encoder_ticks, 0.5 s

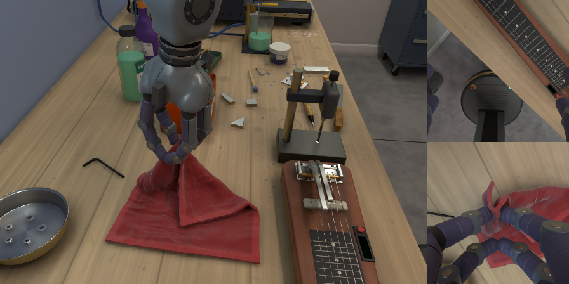R joints 59 72 -56 76 -106 90 70, 628 -549 111, 5 -11 -99, -35 93 -12, 3, tips 22 -14 177, 22 8 177, -22 7 177, -22 -8 176. L joints 101 20 -89 74 -81 97 -35, 616 -44 275, 0 0 -100, 0 -100 0, 151, tips 22 88 176, 22 -88 176, -22 -88 176, -22 88 176. Torso joints 611. Camera 885 -134 504, -50 -60 -62, -77 64 1
2725,2871,1411,2915,839,3069,2849,3,22,-14,177,22,8,177,-22,7,177,-22,-8,176,3193,2271,1033,2894,1121,3151,1654,151,22,88,176,22,-88,176,-22,-88,176,-22,88,176,611

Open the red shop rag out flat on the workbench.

2663,2967,1395,3000,847,2939,2647,0,22,-4,173,22,-5,171,-22,-5,172,-22,3,171,3193,2271,1033,2895,1121,3151,1654,151,22,88,176,22,-88,176,-22,-88,176,-22,88,176,611
